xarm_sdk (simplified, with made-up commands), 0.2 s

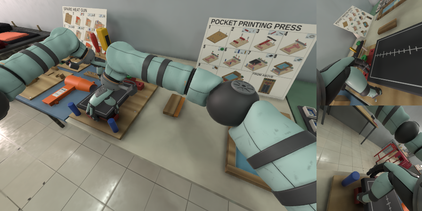R 473 215 923, -1 1 -100, -46 89 1, 54, tips 13 6 104, 20 72 106, 6 73 105. L 681 275 922, -1 1 -100, -46 89 1, 53, tips 12 -7 105, 20 -73 105, 5 -71 105. Base. Head 4 32. Camera 221 9 1252, 68 6 -73, 7 -100 -2
right.set_servo_cartesian([472.8, 214.7, 922.8, 179.4, -0.1, -152.6])
right.set_gripper_position(566)
right.move_thumb(12.7, 6.4, 104.4)
right.move_index(20.0, 72.1, 105.6)
right.move_middle(5.6, 73.4, 105.0)
left.set_servo_cartesian([680.6, 274.9, 922.1, 179.3, 0.1, -152.5])
left.set_gripper_position(561)
left.move_thumb(12.3, -6.5, 104.5)
left.move_index(19.8, -73.2, 105.1)
left.move_middle(5.3, -71.4, 104.9)
base.move(0.0, 0.0, 0.0)
head.move(4.2, 31.8)

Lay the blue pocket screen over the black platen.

right.set_servo_cartesian([472.6, 214.5, 936.7, 179.4, 0.0, -152.6])
right.set_gripper_position(557)
right.move_thumb(12.7, 6.2, 104.3)
right.move_index(19.9, 72.9, 105.1)
right.move_middle(5.7, 72.8, 105.0)
left.set_servo_cartesian([680.6, 275.0, 935.7, 179.3, 0.1, -152.5])
left.set_gripper_position(560)
left.move_thumb(12.4, -6.3, 104.4)
left.move_index(19.8, -72.7, 105.3)
left.move_middle(5.4, -71.7, 104.9)
head.move(4.4, 31.8)
